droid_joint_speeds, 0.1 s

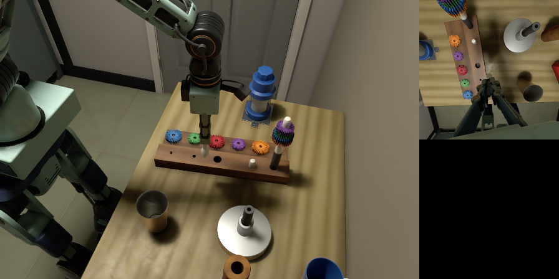R joints -17 25 -5 100 3 55 -5, 508 107 200, 0 1 -100, 26 -97 -1, 7. Torso joints 440. Base. Camera 663 -387 808, -18 61 -77, 96 30 1

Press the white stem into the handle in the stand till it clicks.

[0.29, 0.19, -0.05, -0.66, 0.03, 0.48, -0.32, 1.00, 0.000, 0.000, 0.000, 0.00]
